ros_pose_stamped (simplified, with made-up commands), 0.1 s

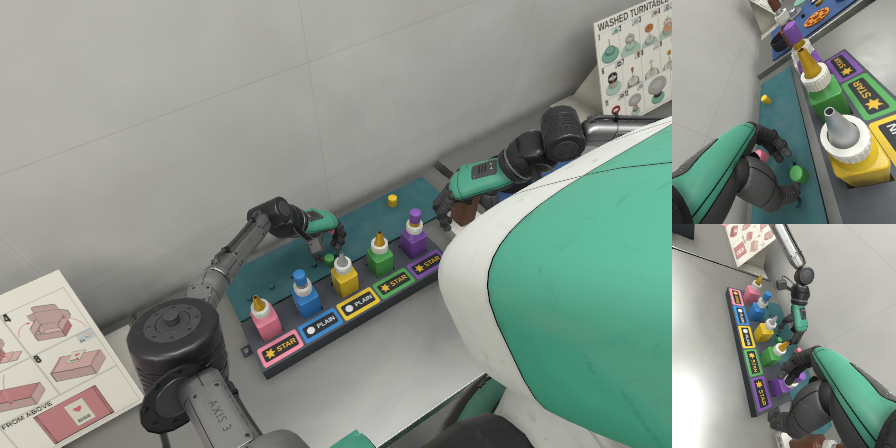R 370 -203 215, 0 0 -100, 71 70 0, 41, tips 14 19 124, 24 75 125, 7 75 126, -10 41 66, -21 40 59. L 573 -14 60, 0 0 -100, -26 97 0, 35, tips 15 -22 125, 24 -72 125, 6 -72 125, -10 -40 66, -22 -39 59. Base. Camera 45 194 776, 61 -27 -74, -50 -86 -10
right_pose: {position: {x: 0.3697, y: -0.2030, z: 0.2150}, orientation: {x: -0.386, y: -0.923, z: 0.001, w: 0.001}}
right_gripper: {position: 0.0406}
right_thumb: {thumb_x: 0.0144, thumb_y: 0.0191, thumb_z: 0.1242}
right_index: {index_x: 0.0243, index_y: 0.0746, index_z: 0.1251}
right_middle: {middle_x: 0.0066, middle_y: 0.0748, middle_z: 0.1255}
right_ring: {ring_x: -0.0096, ring_y: 0.0407, ring_z: 0.0660}
right_little: {little_x: -0.0211, little_y: 0.0396, little_z: 0.0591}
left_pose: {position: {x: 0.5726, y: -0.0139, z: 0.0596}, orientation: {x: -0.129, y: 0.992, z: 0.000, w: 0.000}}
left_gripper: {position: 0.0349}
left_thumb: {thumb_x: 0.0155, thumb_y: -0.0218, thumb_z: 0.1246}
left_index: {index_x: 0.0237, index_y: -0.0716, index_z: 0.1250}
left_middle: {middle_x: 0.0065, middle_y: -0.0718, middle_z: 0.1254}
left_ring: {ring_x: -0.0099, ring_y: -0.0402, ring_z: 0.0660}
left_little: {little_x: -0.0215, little_y: -0.0391, little_z: 0.0593}
base: {forward: 0.0000, left: 0.0000, turn_left: 0.000}

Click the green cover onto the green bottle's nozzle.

right_pose: {position: {x: 0.3698, y: -0.2031, z: 0.2149}, orientation: {x: -0.386, y: -0.923, z: 0.001, w: 0.001}}
right_thumb: {thumb_x: 0.0146, thumb_y: 0.0192, thumb_z: 0.1242}
right_index: {index_x: 0.0243, index_y: 0.0748, index_z: 0.1250}
right_middle: {middle_x: 0.0065, middle_y: 0.0752, middle_z: 0.1254}
right_ring: {ring_x: -0.0098, ring_y: 0.0406, ring_z: 0.0656}
right_little: {little_x: -0.0214, little_y: 0.0396, little_z: 0.0585}
left_pose: {position: {x: 0.5723, y: -0.0129, z: 0.0425}, orientation: {x: -0.130, y: 0.992, z: 0.000, w: 0.001}}
left_gripper: {position: 0.0336}
left_thumb: {thumb_x: 0.0154, thumb_y: -0.0239, thumb_z: 0.1247}
left_index: {index_x: 0.0237, index_y: -0.0707, index_z: 0.1255}
left_middle: {middle_x: 0.0065, middle_y: -0.0702, middle_z: 0.1254}
left_ring: {ring_x: -0.0099, ring_y: -0.0398, ring_z: 0.0658}
left_little: {little_x: -0.0213, little_y: -0.0391, little_z: 0.0590}
base: {forward: -0.0001, left: 0.0000, turn_left: 0.000}
